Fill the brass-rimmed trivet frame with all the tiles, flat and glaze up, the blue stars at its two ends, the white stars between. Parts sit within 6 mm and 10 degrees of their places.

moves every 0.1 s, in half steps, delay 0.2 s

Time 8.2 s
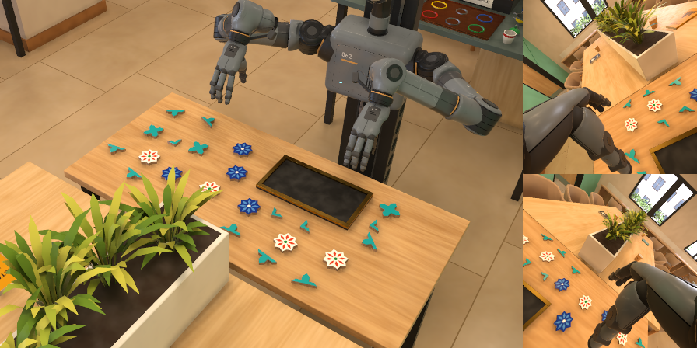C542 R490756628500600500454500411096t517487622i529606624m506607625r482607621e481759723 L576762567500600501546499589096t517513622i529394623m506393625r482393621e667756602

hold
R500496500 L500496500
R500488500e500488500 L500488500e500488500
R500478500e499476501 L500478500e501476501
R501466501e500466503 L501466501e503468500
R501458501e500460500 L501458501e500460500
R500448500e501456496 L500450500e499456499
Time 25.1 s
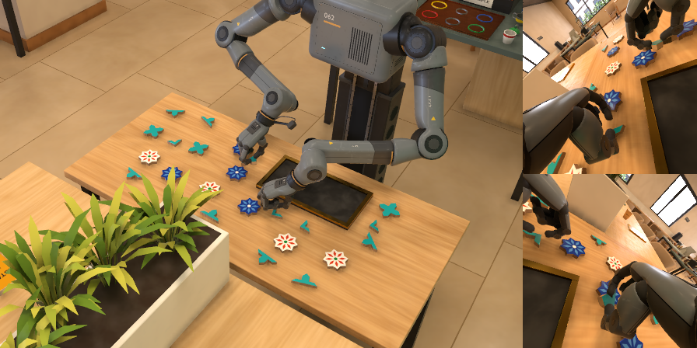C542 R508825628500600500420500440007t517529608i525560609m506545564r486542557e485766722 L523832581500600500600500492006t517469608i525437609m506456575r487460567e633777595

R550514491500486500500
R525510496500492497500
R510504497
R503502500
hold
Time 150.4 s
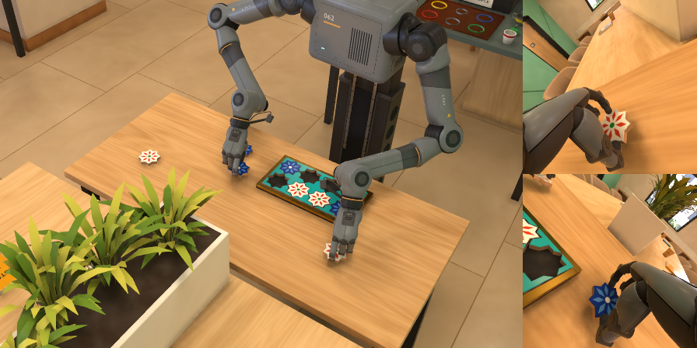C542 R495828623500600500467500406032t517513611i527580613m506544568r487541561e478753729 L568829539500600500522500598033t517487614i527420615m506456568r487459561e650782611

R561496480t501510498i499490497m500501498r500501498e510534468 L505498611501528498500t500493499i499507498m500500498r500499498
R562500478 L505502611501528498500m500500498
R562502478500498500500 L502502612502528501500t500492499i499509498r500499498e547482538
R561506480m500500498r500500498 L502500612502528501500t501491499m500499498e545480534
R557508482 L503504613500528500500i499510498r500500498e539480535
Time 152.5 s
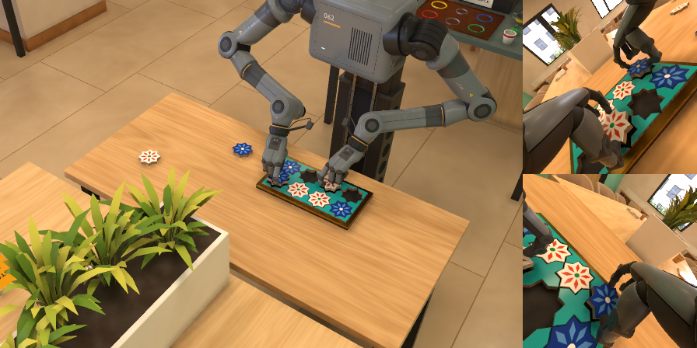C542 R526828613504600499466501406032t517513611i527580612m506545564r486542556e487770715 L570829607491599495573510567032t517486613i527420615m506455564r486457556e679771638

R498508499 L498508499
R500510500 L498506499e499500494
R502510501 L500506500e500500493
R502508501
R500506500 L502504501
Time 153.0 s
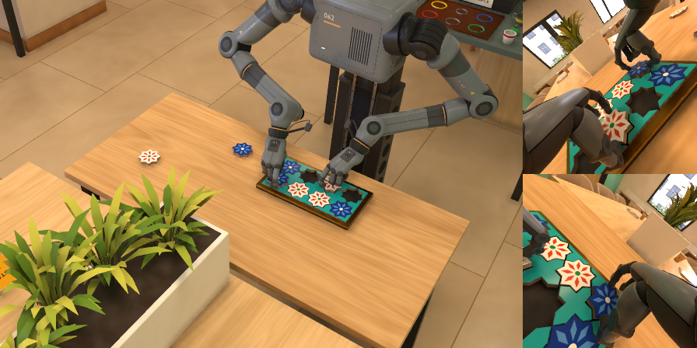C542 R526831613505600498466500406032t517513611i527580612m506545564r486542556e488771716 L570831608488599494573512567032t517486613i527420615m506455564r486457556e681770640

R500504500
hold
hold
R500498500t501508499i499492498 L500502500t501494500i499508498
R500496500t501503500i500497500 L500500500t501498500i500503499
R500492500t500499501i500501501 L500496500t500501501i500499501
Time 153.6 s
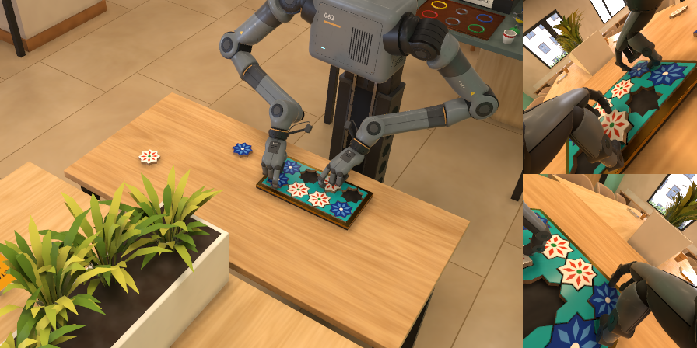C542 R526832613505600498466500406032t517513611i527580612m506545564r486542556e488771716 L570831608488599494573512567032t517486613i527420615m506455564r486457556e681770639

R497488500500502500500 L499490502t500501502i500499502
R485480504500504500500t500498502i500502502 L490480507500506500500i500498503
R466474510500508500500t500497503i500504504m500499505r500499504 L477474515500512500500t500503503m500501503r500501503
R433478519502516501500m500500506r500499505e476468527 L453476528500520497500t500503502i500498501m500501507r500502506
R404482525502522501500t500498502m500500506r500499505e473458538 L432482540501530496500t500503501m500502507r500502507
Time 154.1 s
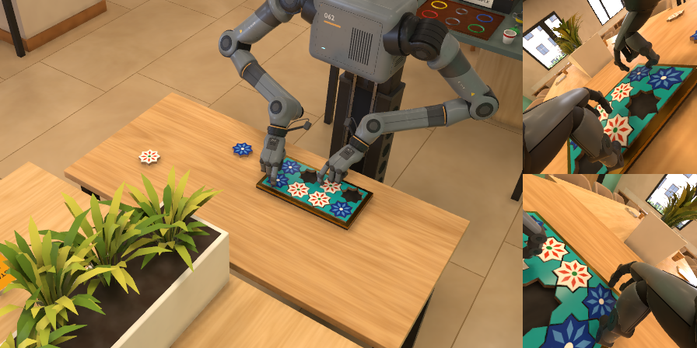C542 R524828614505600498464500407035t517512613i527581614m506545564r486542556e487770716 L569828609488599495575512565035t517487615i527418617m506455564r486457556e681770639

R386490529502526501500t500498502m500500506r500499506e476456544 L420490547501536496500t500502500m500500506r500502506
R381496533499530502500m500500505r500499505e482456543 L415496550501538496500m500500504r500501505
R377498535500530503500m500500504r500499504 L415500550501540496500t500501500m500499503
R377498535500528503500m500500502r500500502 L415498550502540497500i500499500
R378500534502530501500 L415500550502538497500m500500501
